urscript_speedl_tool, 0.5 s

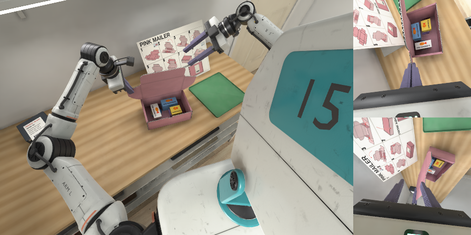R 67 457 620, -72 69 -1, 30 30 -91, 58. L -192 560 506, 17 94 31, 31 25 -92, 2. Base. Camera 744, 2 84 54, 100 -3 0

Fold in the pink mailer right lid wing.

speedl(in_tool([-0.105, 0.040, 0.094, 0.00, 0.00, 0.00]), a=5) # right
rq_move(140) # right
speedl(in_tool([-0.002, 0.001, -0.001, 0.00, 0.00, 0.00]), a=5) # left
rq_move(254) # left
set_base([0.000, 0.000, 0.000])
